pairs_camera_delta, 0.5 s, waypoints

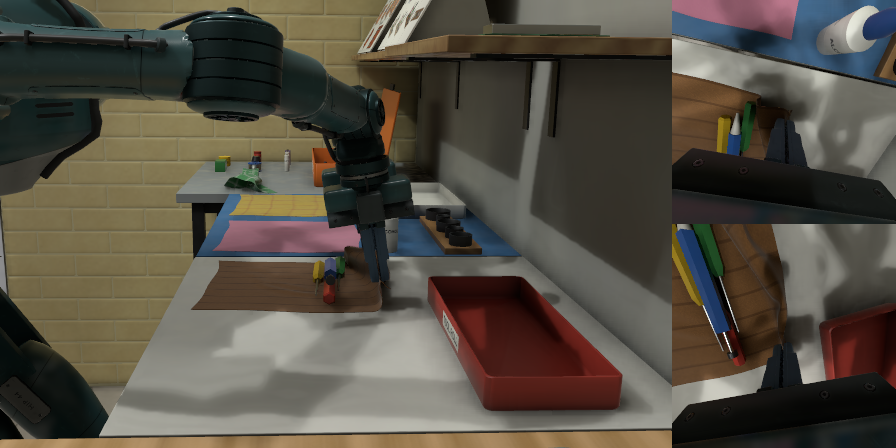R 57 63 979, 16 96 22, 99 -16 0, 2. L 52 27 1146, 16 96 21, 99 -16 -2, 2. Base. Camera 315, 1 -98 -21

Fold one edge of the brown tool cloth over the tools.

R: position x=+0 y=+0 z=+0 grip=-2 | L: position x=-1 y=-1 z=-1 rotation rx=+0.1 ry=+0.1 rz=-0.4 grip=-2 | base forward=+0 left=+0 turn_left=+0.0
